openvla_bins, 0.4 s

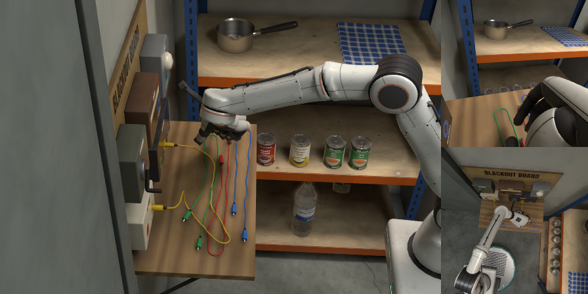R -37 -32 1676, -39 55 74, 60 -46 66, 10, tips 25 44 154, 25 90 157, 9 62 105, -14 57 94, -30 56 85. Base. Camera 1160, 1 -76 -65

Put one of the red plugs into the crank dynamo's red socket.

159 136 149 125 176 160 20 128 128 128 128 128 128 128 128 128 128 128 128 128 128 128 128 128 128
